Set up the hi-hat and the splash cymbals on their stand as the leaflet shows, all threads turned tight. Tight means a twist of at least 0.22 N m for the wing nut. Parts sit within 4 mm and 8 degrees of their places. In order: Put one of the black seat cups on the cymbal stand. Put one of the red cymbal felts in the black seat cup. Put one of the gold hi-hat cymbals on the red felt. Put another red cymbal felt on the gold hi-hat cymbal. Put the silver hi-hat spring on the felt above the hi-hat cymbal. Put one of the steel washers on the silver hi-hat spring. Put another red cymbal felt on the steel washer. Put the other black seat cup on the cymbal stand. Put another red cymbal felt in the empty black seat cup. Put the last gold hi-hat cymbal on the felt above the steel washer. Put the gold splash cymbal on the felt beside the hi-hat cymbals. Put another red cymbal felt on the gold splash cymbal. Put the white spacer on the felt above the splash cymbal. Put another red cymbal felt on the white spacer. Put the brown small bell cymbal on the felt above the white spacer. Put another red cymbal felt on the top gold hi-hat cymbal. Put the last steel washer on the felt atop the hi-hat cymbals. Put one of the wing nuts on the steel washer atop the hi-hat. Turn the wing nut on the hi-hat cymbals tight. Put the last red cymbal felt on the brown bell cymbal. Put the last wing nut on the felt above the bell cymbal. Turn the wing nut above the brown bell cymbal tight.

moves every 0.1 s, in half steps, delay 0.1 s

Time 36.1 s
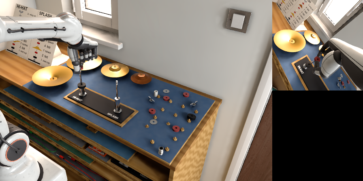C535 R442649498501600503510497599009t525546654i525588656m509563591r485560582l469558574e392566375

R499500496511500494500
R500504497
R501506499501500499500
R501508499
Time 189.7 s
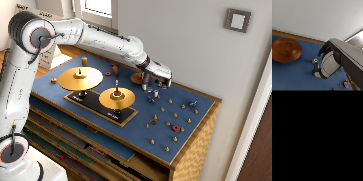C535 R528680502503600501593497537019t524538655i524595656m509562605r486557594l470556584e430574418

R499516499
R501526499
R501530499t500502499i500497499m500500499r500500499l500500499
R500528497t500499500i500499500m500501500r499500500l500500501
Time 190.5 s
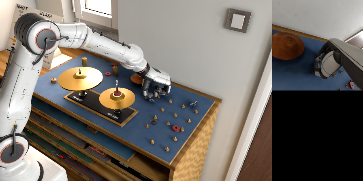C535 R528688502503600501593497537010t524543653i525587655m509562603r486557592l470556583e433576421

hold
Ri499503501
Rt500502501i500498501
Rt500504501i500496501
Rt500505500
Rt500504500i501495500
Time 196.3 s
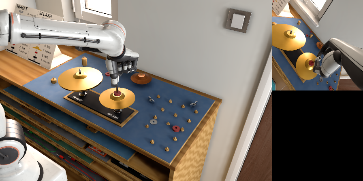C535 R485646468500600502520498598002t525549654i526583656m509563589r486560580l469559572e393564386

hold
hold
hold
R499528499
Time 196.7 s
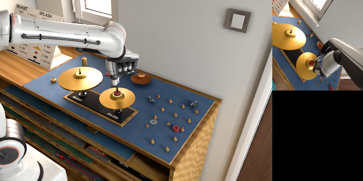C535 R485646468500600502520498598002t525549654i526583656m509563589r486560580l469559572e393564386

R500556497
R500562497
R499548499
R499526499
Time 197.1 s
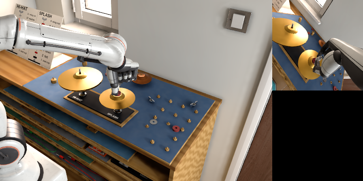C535 R485657468500600502520498598002t525549654i526583656m509563589r486560580l469559572e395564387

hold
hold
hold
Rt500503499i500497499
R500496500t500500499i500499500
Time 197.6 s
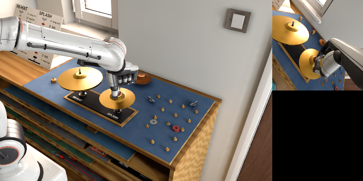C535 R484659468500600502520497598002t524549654i526583656m509563589r486560580l469559572e396564388

Rt500499500i500501500
R504496499t500498500i500502500
R528500489500502500500t500498500i500503499
R557508481500506500500t500497500
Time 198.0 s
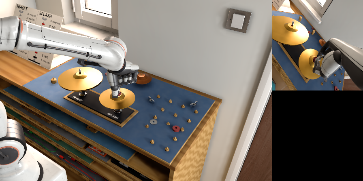C535 R485658468501600502520497598005t524548654i525585656m509563589r486560580l469559572e396564388

R581518474500514500500t500492500i499508500m500499506r500500504l501498504
R595526469500522500500t500491501i499509501m500498510r500498505l500498505
R595534463501524499500m500498511r500496507l501497509
R594538462500526497500m500500509r500498508l500499505
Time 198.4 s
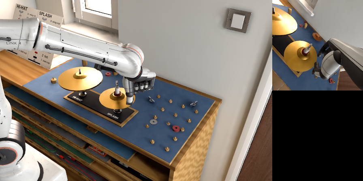C535 R504663462500600503531498595017t524540655i525593656m509562597r486559584l469557576e406564392

R592540463500528497500t500499500m500500506l500500504
R594540462500530497500r500501505l501500502
R590542460500528497500r500500503l501500502
R588544459499528496500m500500501r500500503l501500502
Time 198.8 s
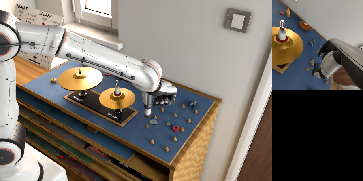C535 R524672454500600503550498587019t524537655i524595657m509561604r486557591l469556582e420566395

R584542460499524496500l500500502
R577534464499518496500
R557524472499512496500l500499501
R537516481l501499501
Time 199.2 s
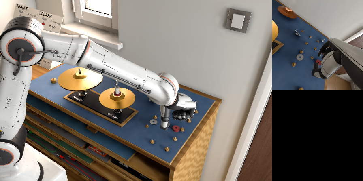C535 R542681446500600502563498578019t524538655i524595657m509561605r486557594l469556584e433570397

R519506490
R507500496
hold
hold
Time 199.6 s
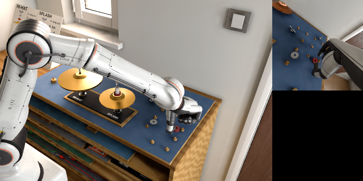C535 R546683444502600502564497577019t524538655i524595657m509561605r486557594l470555585e437572397

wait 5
R497498500
hold
hold
hold
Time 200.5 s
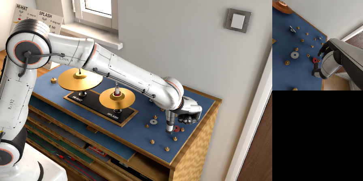C535 R546683444502600502564497577019t524538655i524595657m509561605r486557594l470555585e437572397

R499510501
R500522503
R500528503
R500524500
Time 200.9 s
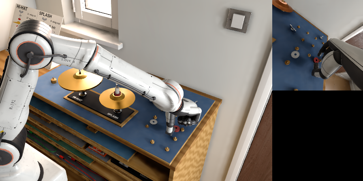C535 R546686444502600502564497577019t524538655i524595657m509561605r486557594l470555585e438572397

R499514499
hold
Ri499501500
hold
Rt500503500i500498500
Rt500505500i500496500
hold
